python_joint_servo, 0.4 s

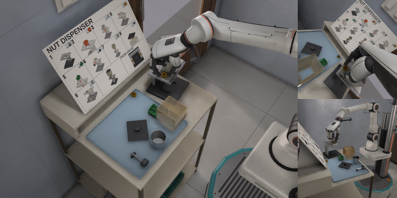R joints -11 0 101 -2 50 -35, 617 157 162, 1 -3 -100, 90 44 -1, 12, tips 15 43 176, 27 89 178, 9 63 99, -14 58 88, -31 58 80. Torso joints 325. Camera 114 838 1138, 38 -45 -81, -76 -65 0
arm.servo_j([-0.191, 0.008, 1.764, -0.031, 0.875, -0.604])
arm.gripper.move(0.012)
arm.move_thumb(0.015, 0.043, 0.176)
arm.move_index(0.027, 0.089, 0.178)
arm.move_middle(0.009, 0.063, 0.099)
arm.move_ring(-0.014, 0.058, 0.088)
arm.move_little(-0.031, 0.058, 0.080)
torso.move(0.325)

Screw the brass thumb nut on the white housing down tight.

arm.servo_j([-0.191, 0.009, 1.764, -0.032, 0.876, -0.603])
arm.gripper.move(0.000)
arm.move_thumb(0.003, 0.052, 0.176)
arm.move_index(0.039, 0.080, 0.178)
arm.move_little(-0.031, 0.058, 0.079)
